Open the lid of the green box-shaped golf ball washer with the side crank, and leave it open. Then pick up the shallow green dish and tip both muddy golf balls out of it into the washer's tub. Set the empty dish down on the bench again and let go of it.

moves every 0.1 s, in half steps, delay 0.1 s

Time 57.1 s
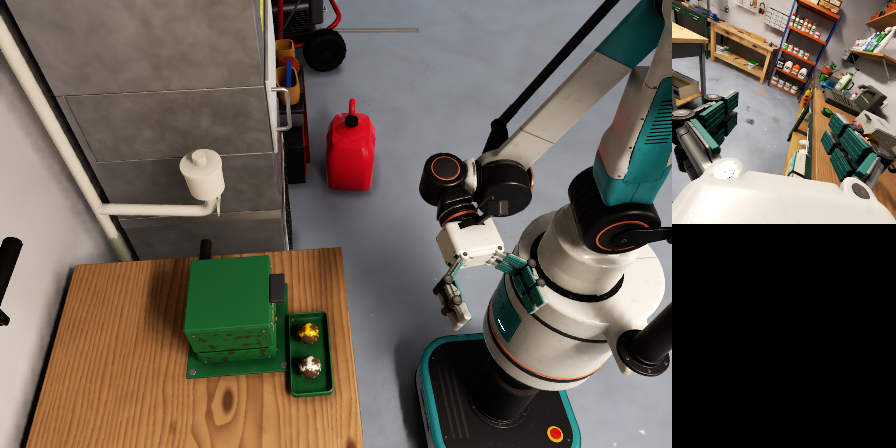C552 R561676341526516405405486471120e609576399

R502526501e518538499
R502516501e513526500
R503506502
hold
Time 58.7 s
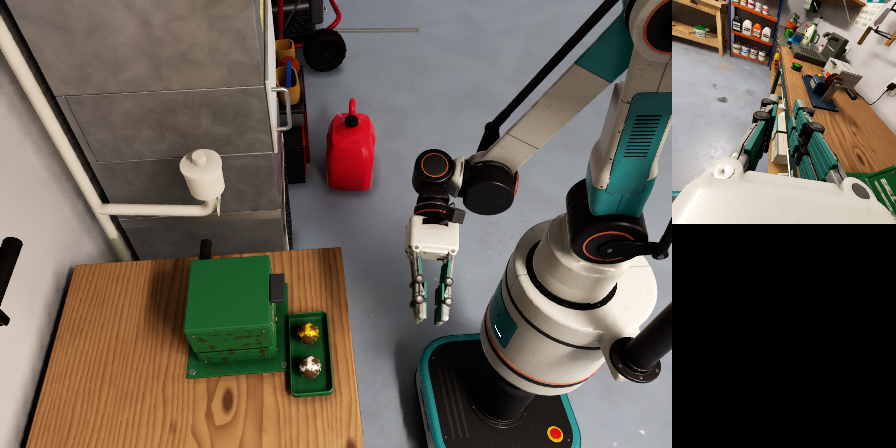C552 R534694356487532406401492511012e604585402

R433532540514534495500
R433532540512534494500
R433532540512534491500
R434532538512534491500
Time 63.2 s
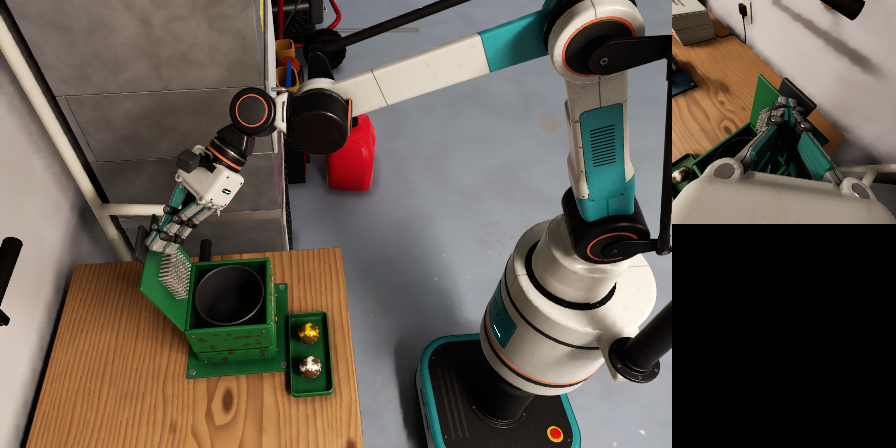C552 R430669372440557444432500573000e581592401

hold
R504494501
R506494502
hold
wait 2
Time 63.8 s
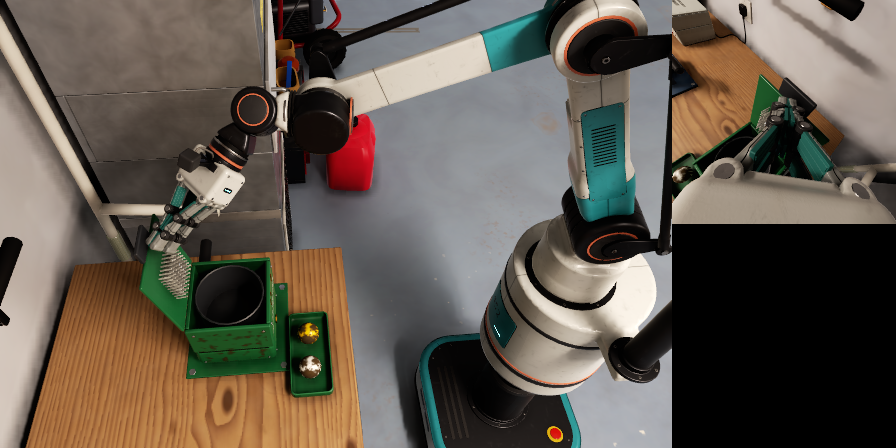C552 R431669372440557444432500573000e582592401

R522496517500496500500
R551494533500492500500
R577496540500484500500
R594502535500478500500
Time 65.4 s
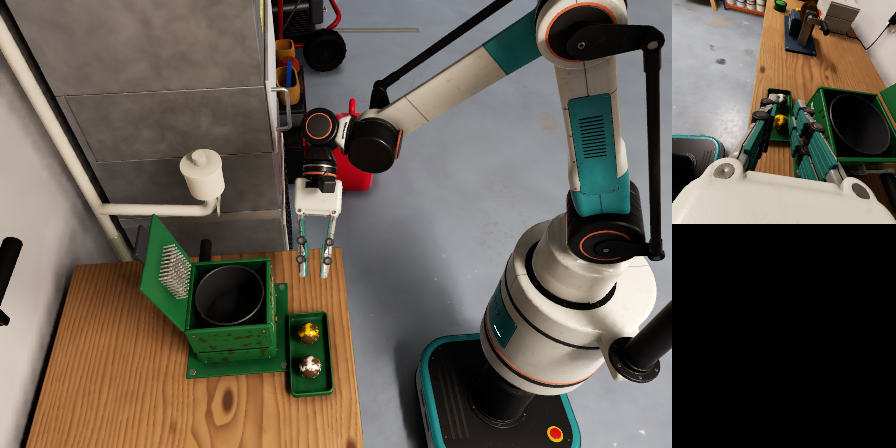C552 R491702380497557418400499503024e581593409

R527564500501482498500
R514532501501490498500
R508512499
hold
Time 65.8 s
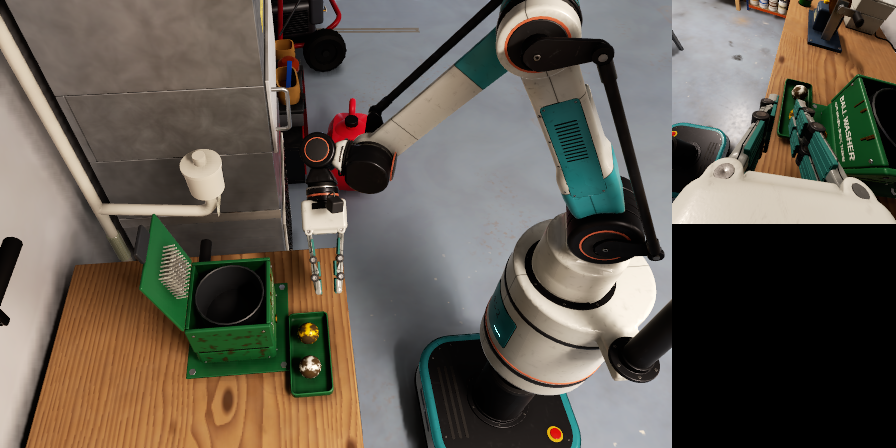C552 R495714380507557418400500492024e570599412

hold
hold
hold
R501522496
R498548489
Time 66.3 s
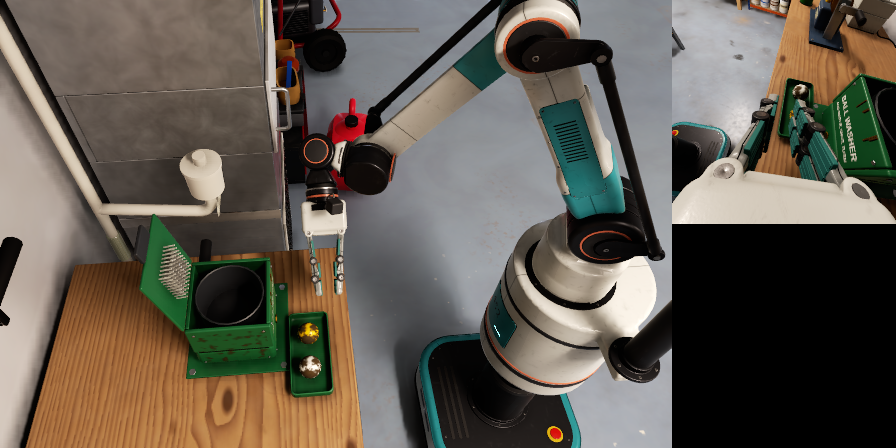C552 R495715380507557418400500491024e569599412

R496560482
R500558477
R504546475
R504532475
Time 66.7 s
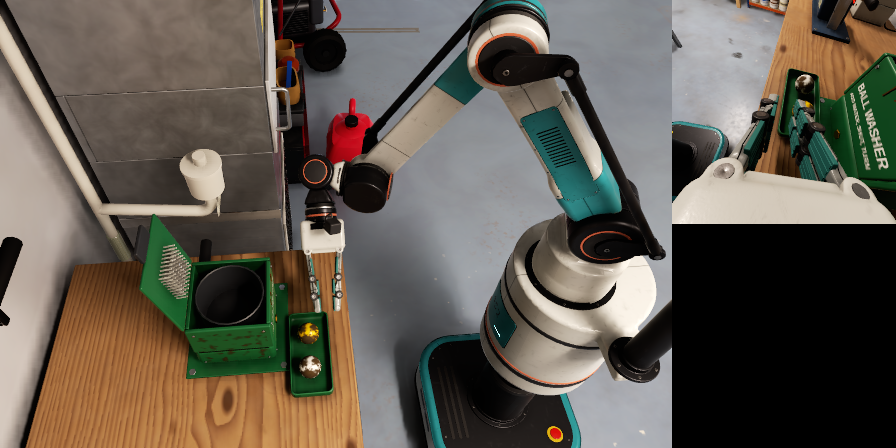C552 R495729376507557418400500492024e558607412

R504522478
R503516482
hold
hold
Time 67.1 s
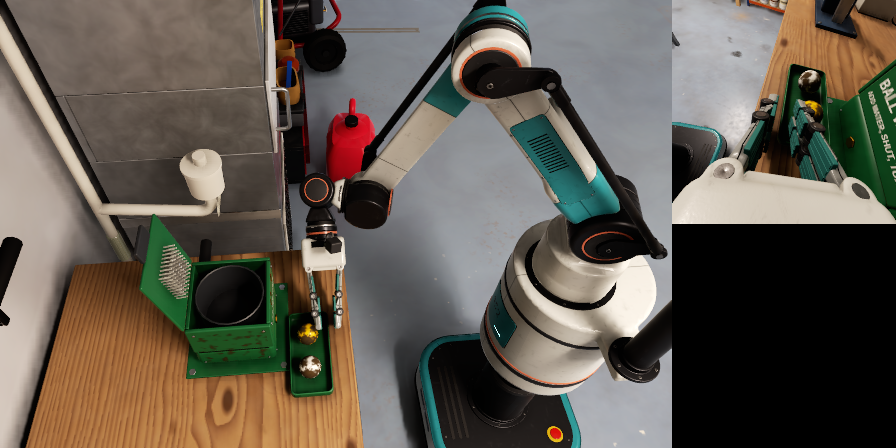C552 R495733371507557418400500491024e555609411

R502496501500502500476
hold
hold
hold
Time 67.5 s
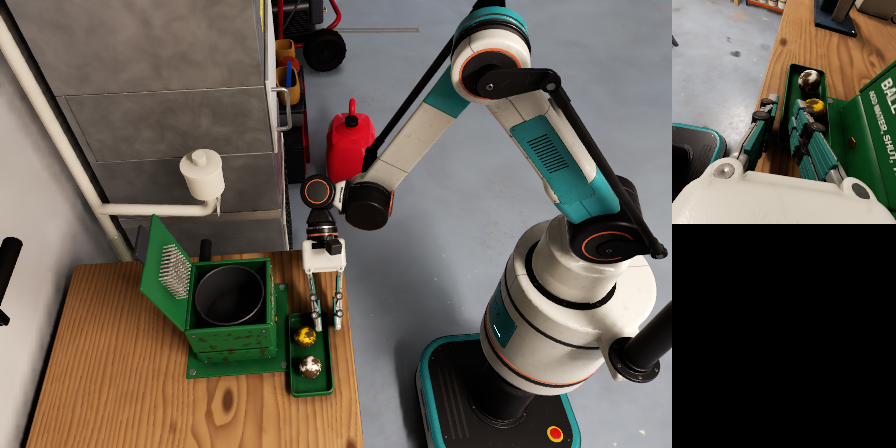C552 R495733371506557418400500492020e555609411

hold
hold
hold
hold
R503478502
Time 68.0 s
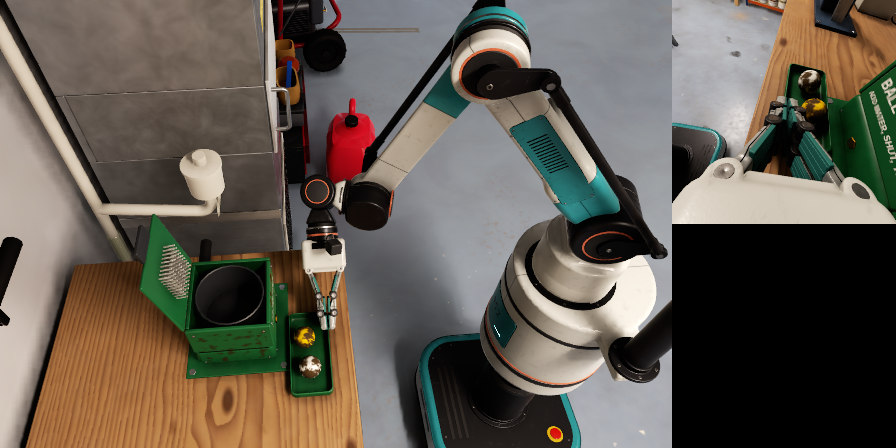C552 R495733371506557418400500492002e555609411

R504456505
R506436519499504502500
R508424536499510502500
R510418550499512502500
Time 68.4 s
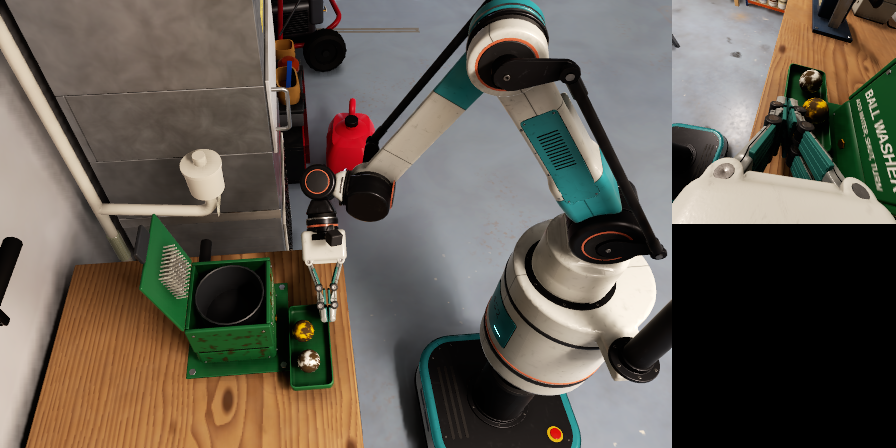C552 R495723374505558418400500494002e566601411

R509418559499514502500
R507420565500516500500
R504422568500514500500
R502428571502514501500
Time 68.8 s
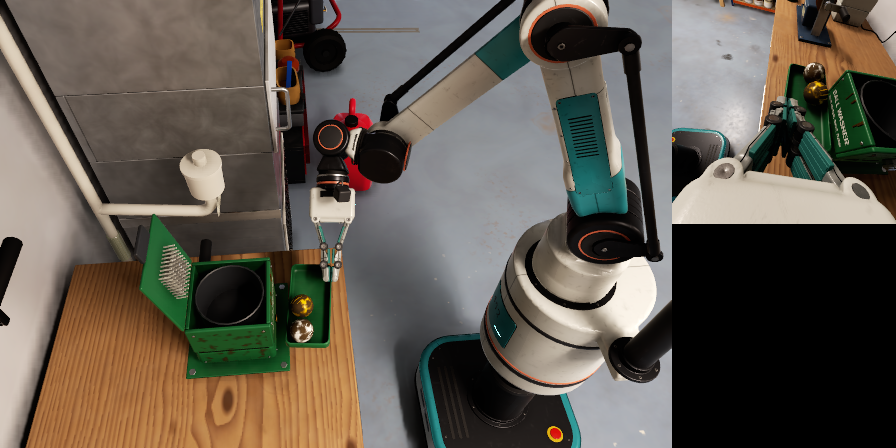C552 R497708386497558419400500504002e579594412

R497432575503514500500
R489440579504518498500
R478452583506522499500
R464468588508526499500
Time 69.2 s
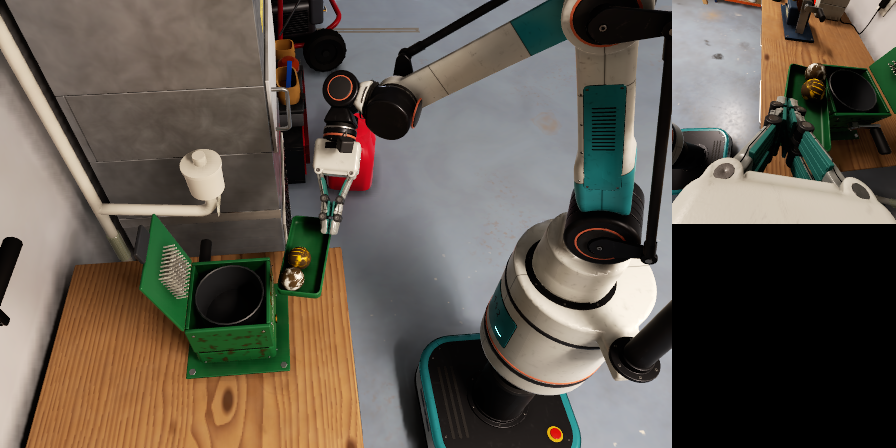C552 R495692405486561422402501518002e593589413

R457482588511528498500
R459492575511526498500
R467496555508520499500
R480496530504512501500
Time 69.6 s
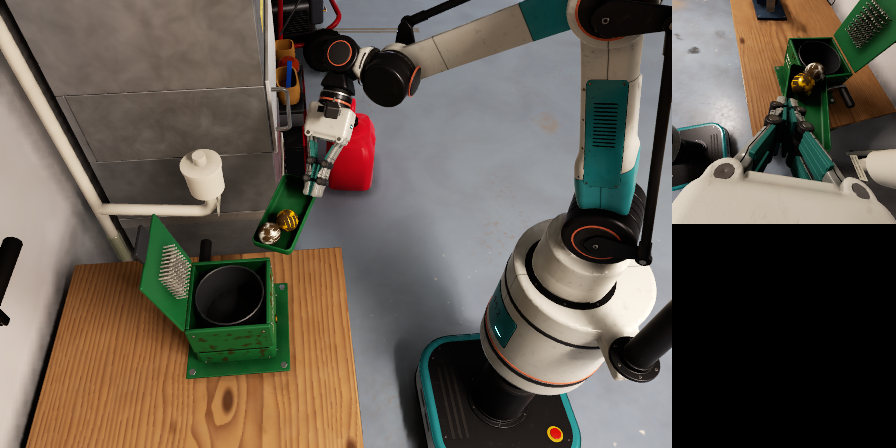C552 R487689421475567430406501534002e593589415

R494498508
hold
hold
hold
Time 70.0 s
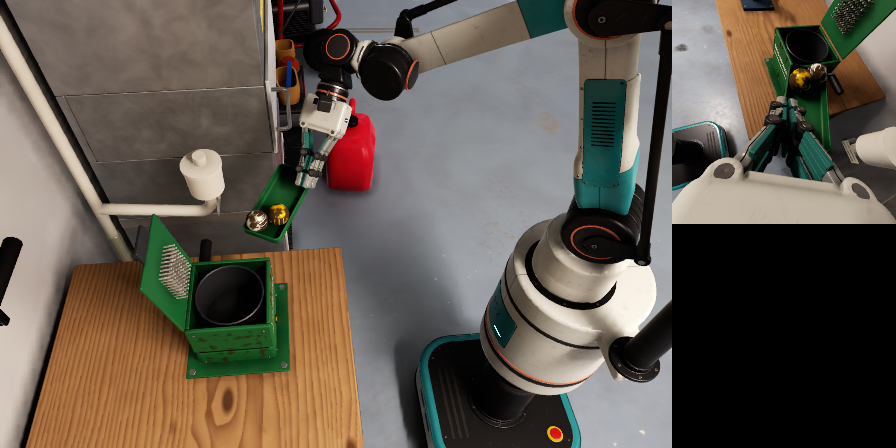C552 R485689425471568433408500539002e593589416

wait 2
R502496497
hold
R502498497
hold
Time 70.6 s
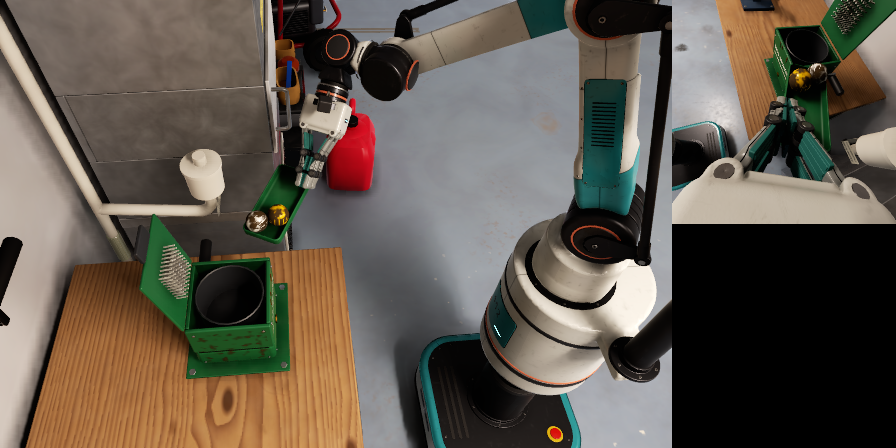C552 R485689425471568433408500539002e593589416

hold
R493488480507500498500
R483478455516500495500
R476470435524500491500
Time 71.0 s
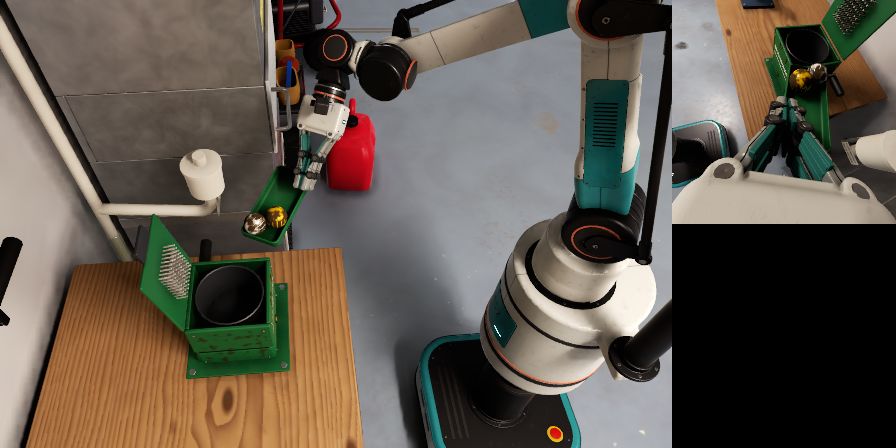C552 R483688422473572436408500539002e593589415

R472466424528500489500
R470464423531500488500
R472462427531500488500
R477462438531500488500
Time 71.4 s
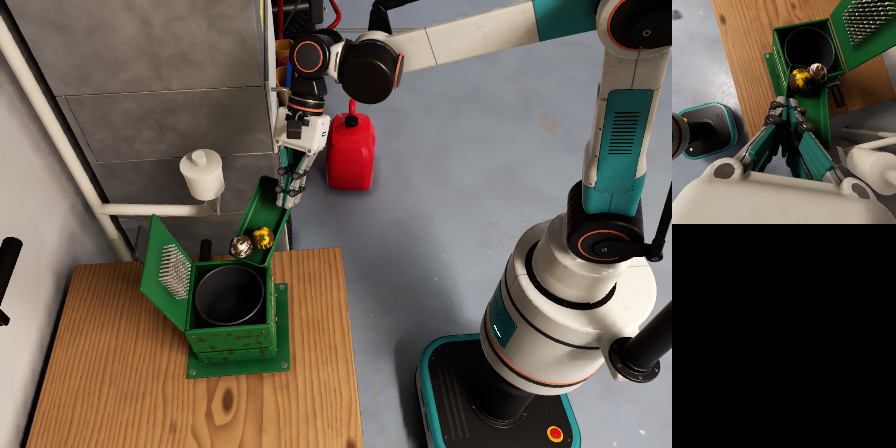C552 R477681406481587455408501539002e598587406

R483466450531500488500
R485468459531500488500
R487470468531500488500
R488472469531500488500
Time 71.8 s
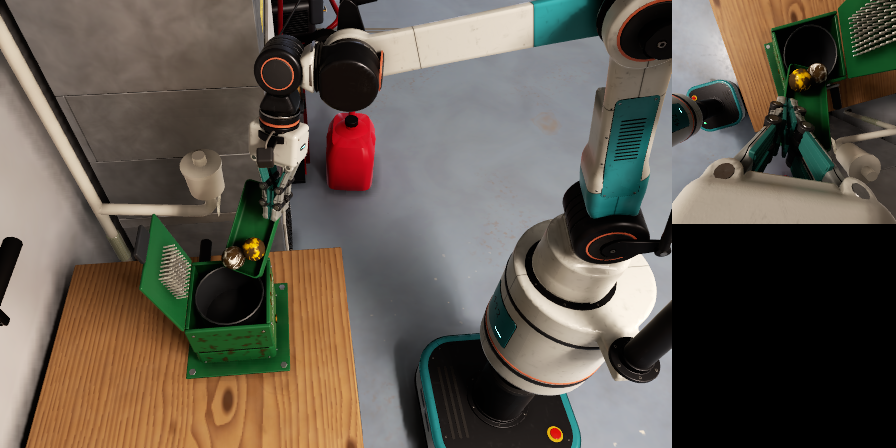C552 R472674395491597478408500539002e597587401

R489476467531500488500
R488478466531500488500
R486480465532500487500
R487484463531500485500
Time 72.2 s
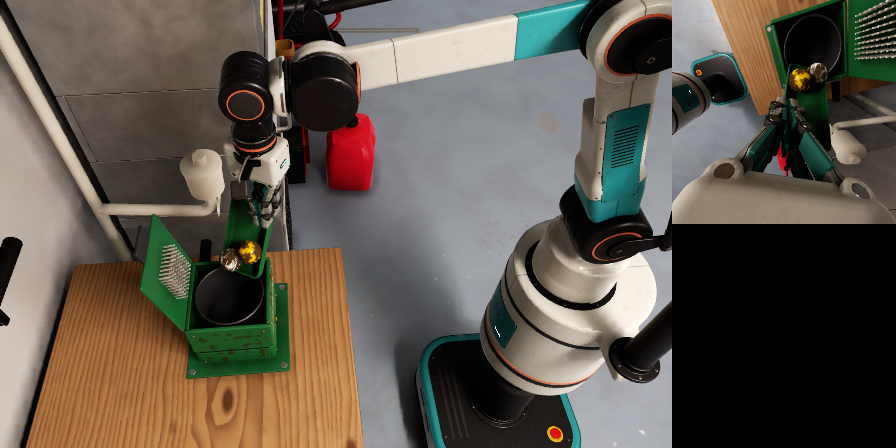C552 R469670388501600504408500540002e590589396

R486488462531500485500
R486492462532500487500
R486494462532500487500
R488496466528500489500
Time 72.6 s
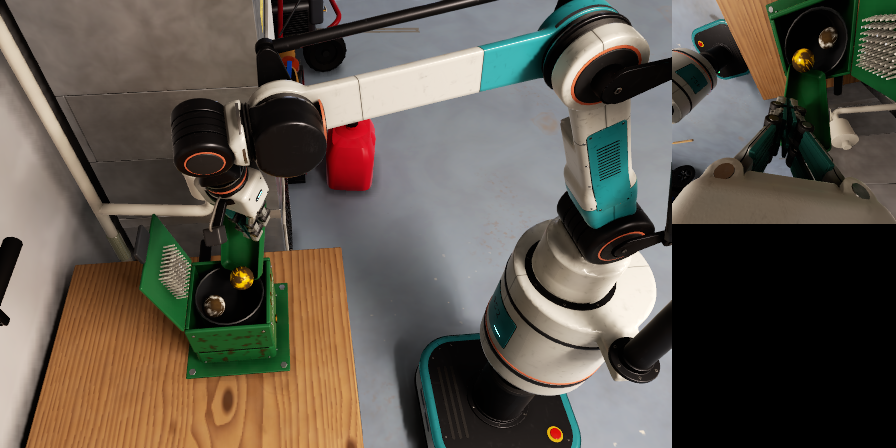C552 R465668379512595528408500540002e578594389

R490498473524500491500
R495498486
hold
R504496505500500500500
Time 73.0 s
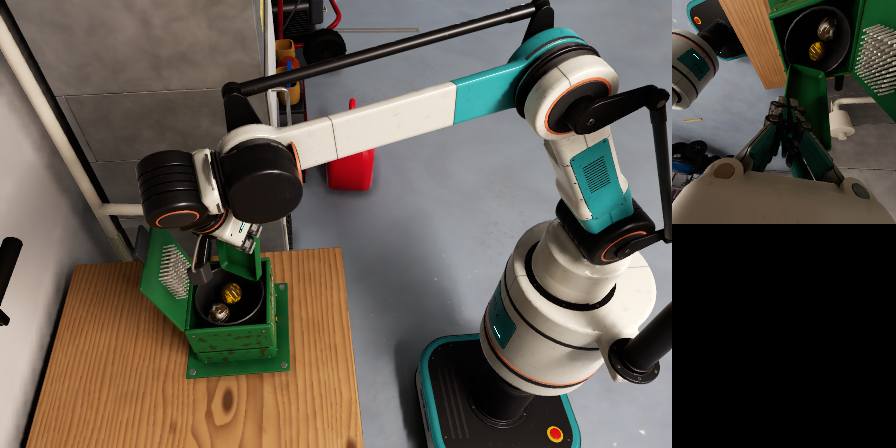C552 R463668374517589541408500540002e569600382

hold
hold
hold
hold
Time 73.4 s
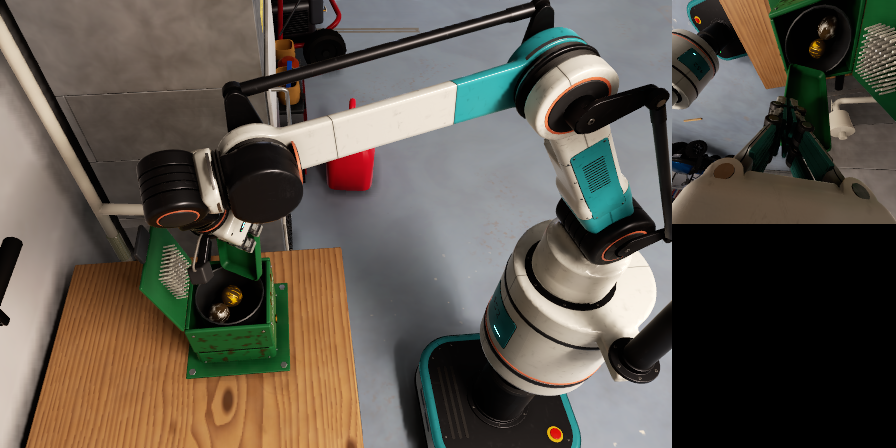C552 R463668374518589542408500540002e569600382

R501496506
R501496508
hold
hold
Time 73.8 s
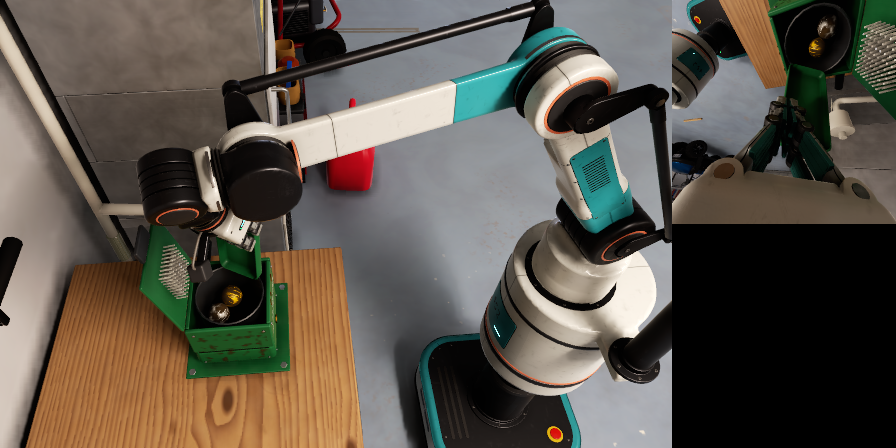C552 R463668375518589541408500540002e569600382

R503496502
hold
R504496508
R512488527490496503500
R523482547482494507500
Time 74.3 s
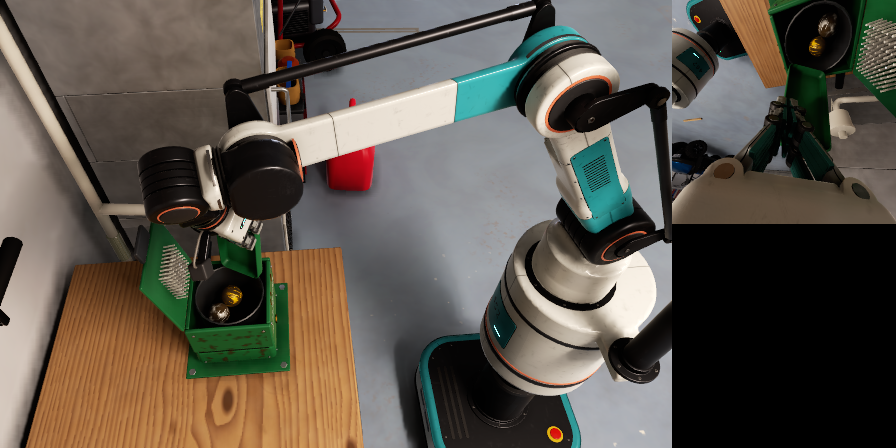C552 R463668376517590541408500539002e569600383

R533478562474492511500
R538480566470488513500
R541484563469486512500
R543488557468486509500
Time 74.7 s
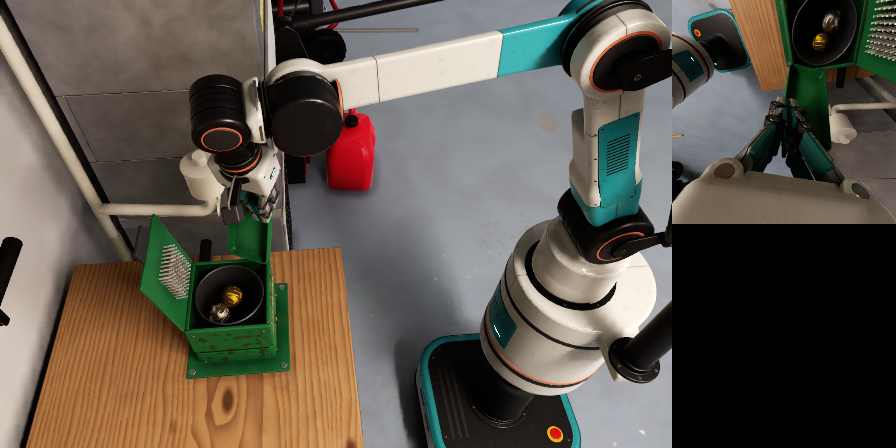C552 R470664388507597523405500532002e583591391

R543492552468486509500
R545496546468486509500
R547504535470486507500
R548516523468486506500
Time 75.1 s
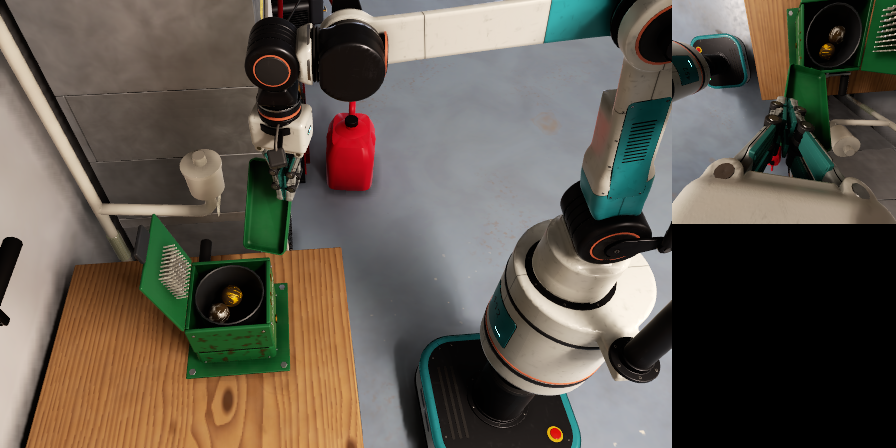C552 R480664399499600498402500521002e599586398

R550530507468486506500
R552542494468486503500
R555558476469488502500
R555568463469488502500
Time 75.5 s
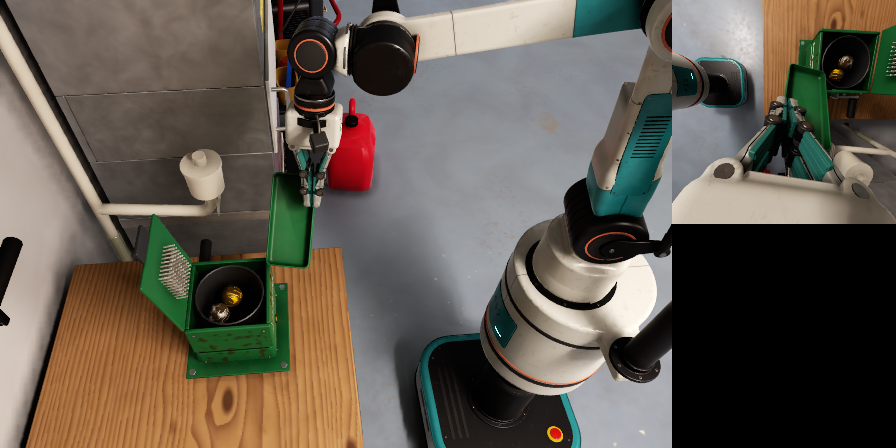C552 R491672399497596473401500511002e609584400

R551574455470488503500
R546576452472490501500
R540580450471490498500
R530584450471490498500
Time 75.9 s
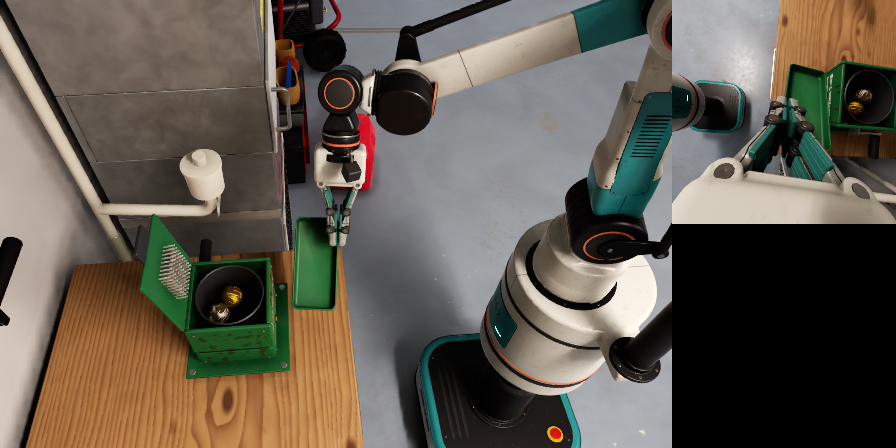C552 R501689389498588452400499503002e610584401

R516588452470492497500
R503588455470492497500
R487588460471492498500
R476588465471492498500
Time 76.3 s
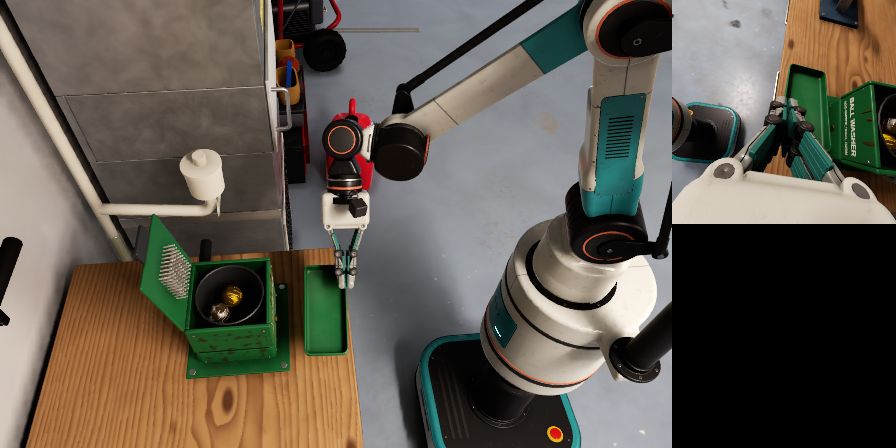C552 R503711377502572431400499496002e586590405

R474584471474494498500
R478578476477496498500
R489566484482496497500
R498552496490498497500
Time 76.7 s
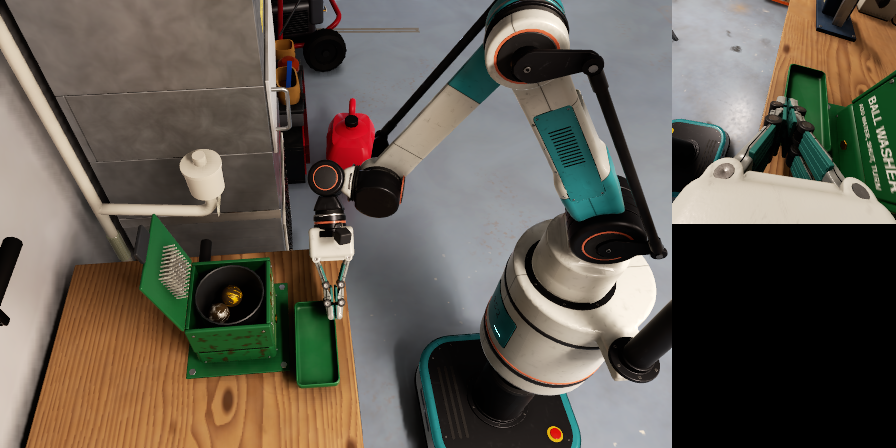C552 R498729372506559419400499492002e561605410

R502534501
R502516501
hold
R500500500
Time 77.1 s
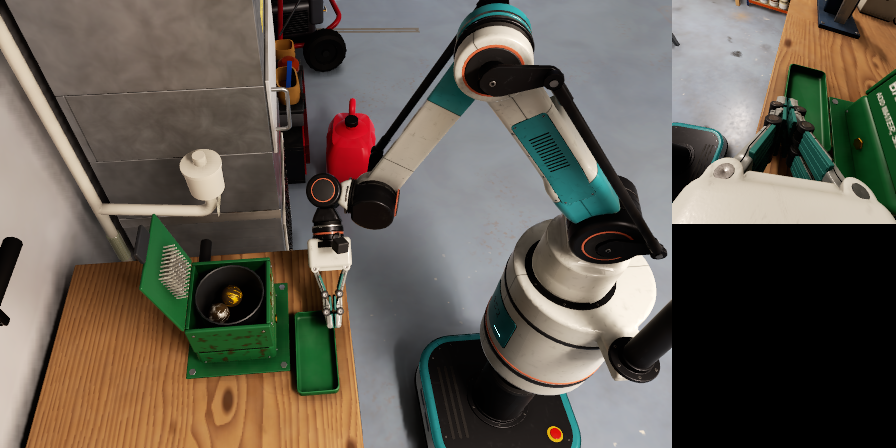C552 R498733372507557418400500492002e556609411

hold
hold
R501500498502500501512
hold
hold
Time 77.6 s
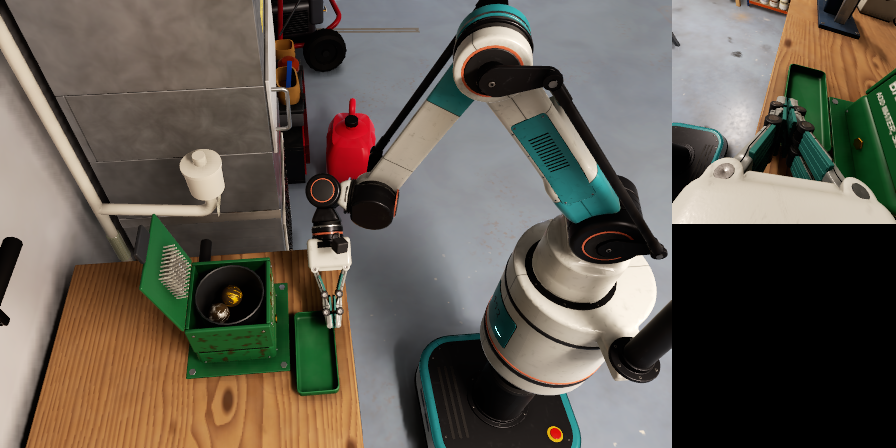C552 R498733372507557418400500492002e556609411

hold
R503492502500500500506
R502476504
R501456508
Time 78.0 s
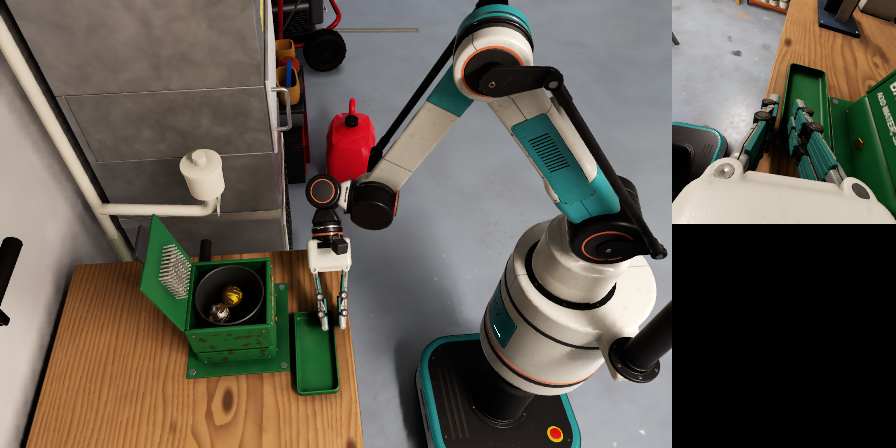C552 R498733372507557418400500492025e556609411

R501438516
R501424526500500500540
R499416532500500500540
R499418534500500500540
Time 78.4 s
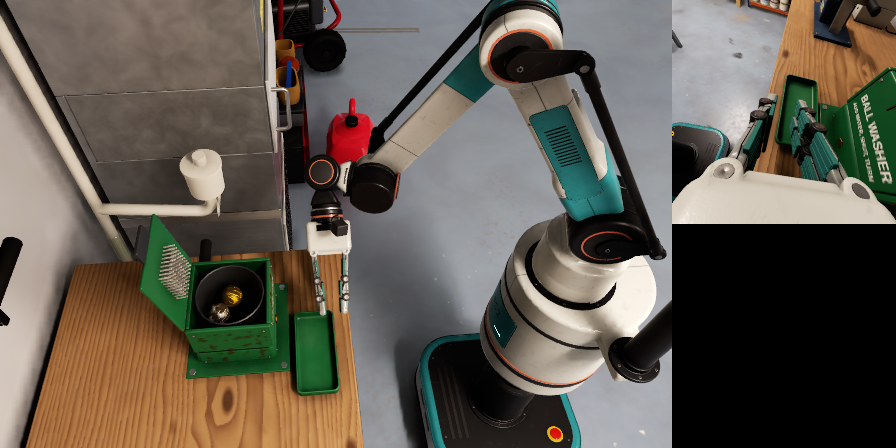C552 R497719376507558419400500492046e569599411

R500434527500500500531
R500454520
R500476510
R500492503497500500500
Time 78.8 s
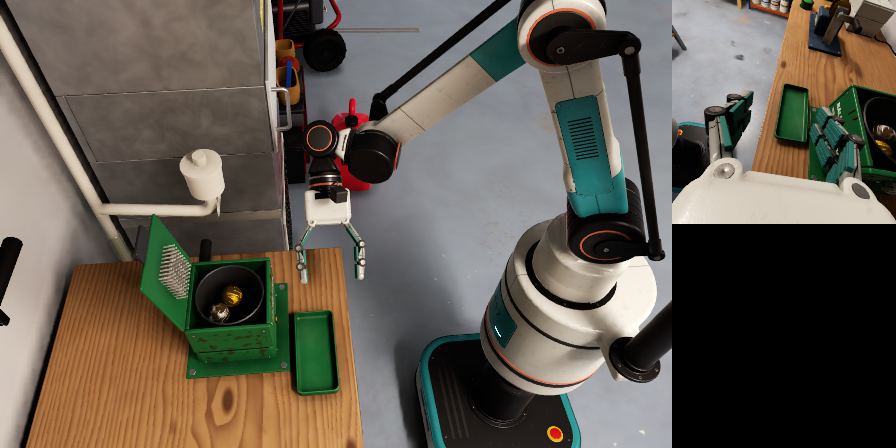C552 R497707381507558419400500492090e576595411

hold
hold
hold
hold
R502498497
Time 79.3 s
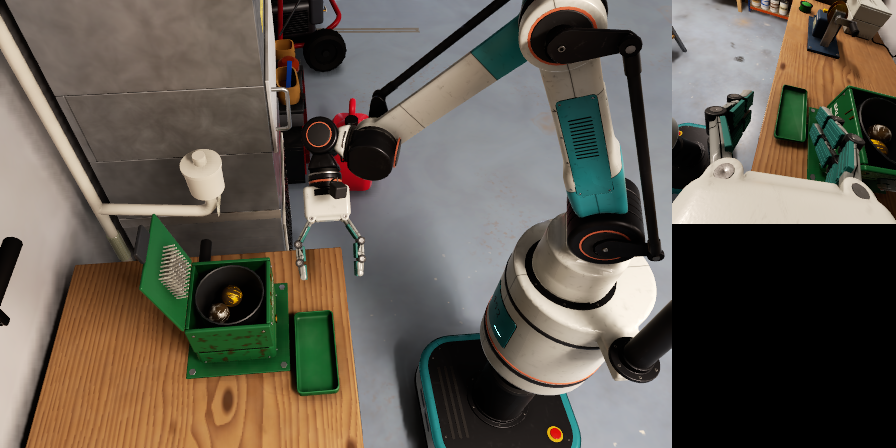C552 R497706382507557418400500492090e576595411

hold
hold
R503498500
hold
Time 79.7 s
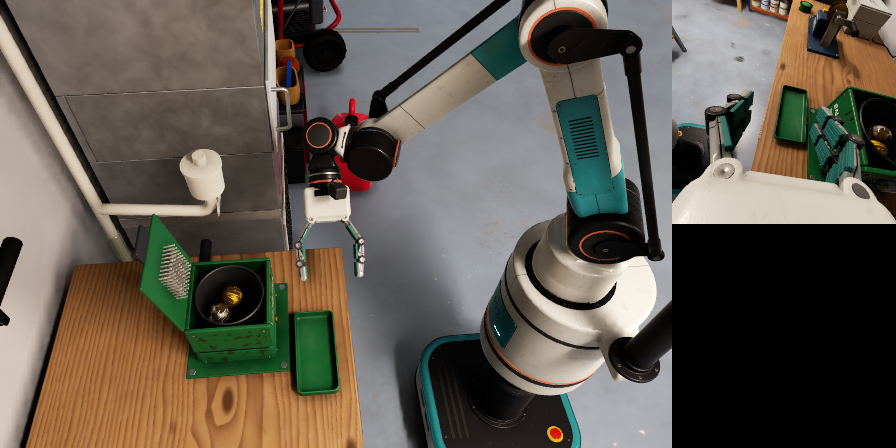C552 R497706381507557418400500492090e576595411

hold
hold
hold
hold
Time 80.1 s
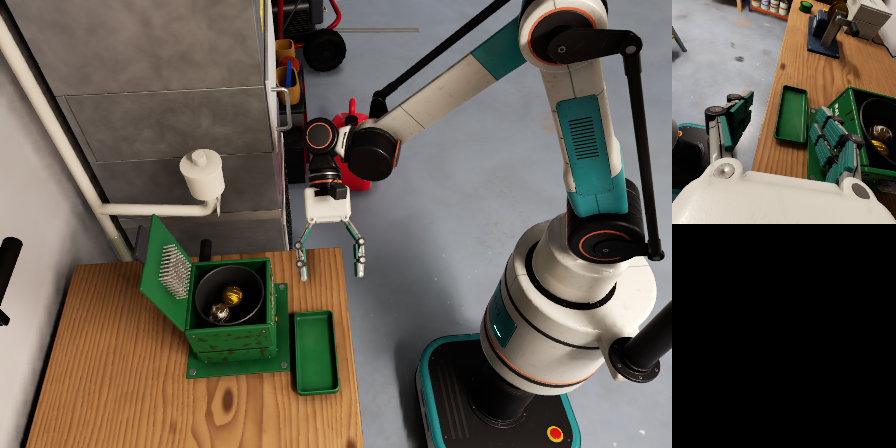C552 R497706381507557418400500492090e576595411

hold
hold
hold
hold
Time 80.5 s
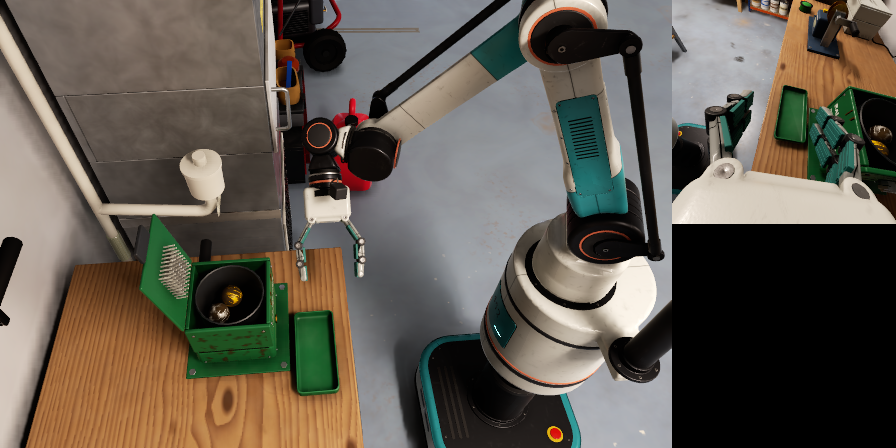C552 R497706381507557418400500492090e576595411

done
